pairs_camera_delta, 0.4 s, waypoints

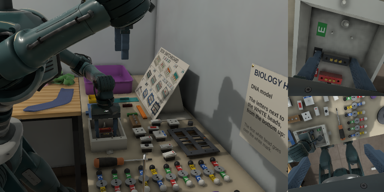R -69 -138 850, -4 94 35, 24 35 -90, 110. L -153 149 1121, -3 94 35, -97 6 -24, 59. Base. Camera 562, 4 -94 -35

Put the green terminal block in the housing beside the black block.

L: position x=+8 y=-81 z=-15 rotation rx=-0.1 ry=+0.2 rz=+0.6 | base forward=+0 left=+0 turn_left=+0.0
